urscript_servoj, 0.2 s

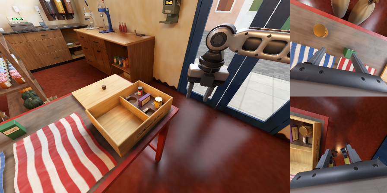R joints 105 42 -97 98 101 -91 68, 458 -183 1002, 0 0 -100, -22 -98 0, 52. L joints 125 99 -115 79 75 -87 37, 322 674 959, 14 20 -97, 84 -55 1, 82. Torso joints 392. Base. Head 3 40. Camera 125 4 1275, 76 4 -64, 5 -100 0
servoj([1.8258, 0.7349, -1.7001, 1.7068, 1.7609, -1.5882, 1.1823]) # right
rq_move(134) # right
servoj([2.1826, 1.7295, -2.0102, 1.3803, 1.3042, -1.5165, 0.6461]) # left
rq_move(65) # left
set_torso([0.392])
set_base([0.000, 0.000, 0.0000])
set_head([0.0519, 0.7003])

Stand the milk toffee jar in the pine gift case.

servoj([2.2412, 1.7285, -2.0495, 1.2242, 1.2874, -1.5140, 0.5856]) # left
set_head([0.0527, 0.7026])
